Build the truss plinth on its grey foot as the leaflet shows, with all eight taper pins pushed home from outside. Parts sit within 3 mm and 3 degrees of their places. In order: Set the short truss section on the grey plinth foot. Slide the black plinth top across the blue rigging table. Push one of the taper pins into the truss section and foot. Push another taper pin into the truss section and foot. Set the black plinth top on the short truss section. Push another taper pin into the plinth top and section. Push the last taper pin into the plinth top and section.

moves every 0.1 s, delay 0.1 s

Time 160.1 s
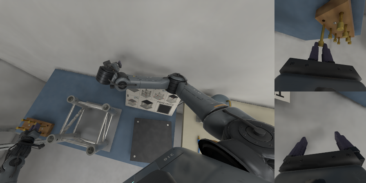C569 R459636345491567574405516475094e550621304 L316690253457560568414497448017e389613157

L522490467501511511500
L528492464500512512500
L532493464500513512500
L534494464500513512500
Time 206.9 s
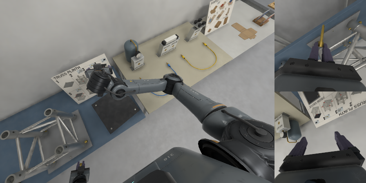C569 R446620327468563571406484472094e544620303 L407698197454582534413450502017e391593133

L519507547489508503500
L515507548489508503500
L510507549488508503500e514549538
L506507551488508503500
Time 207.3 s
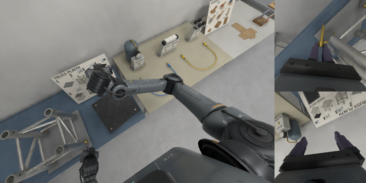C569 R446620327468563571405484472094e544620303 L415701218454585524417449521017e399616140

L502506551488508503500
L498506550488508503500
L495507549488507503500
L492508548488507503500
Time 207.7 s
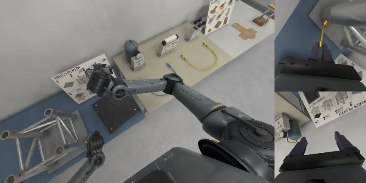C569 R446620327468563571406484472094e544620303 L415704241452586514423451541017e404632159

L488507549488508503500
L484507547487507503500
L480507546487507504500
L477507545487508504500
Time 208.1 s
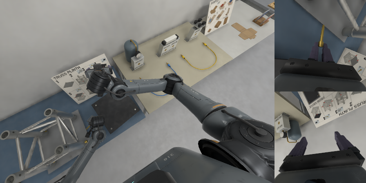C569 R446620327468563571406484472094e544620303 L409708262448586501431457558017e414642177

L474508542487508505500
L473508537486508505500
L472507533487508505500
L473506526489507504500
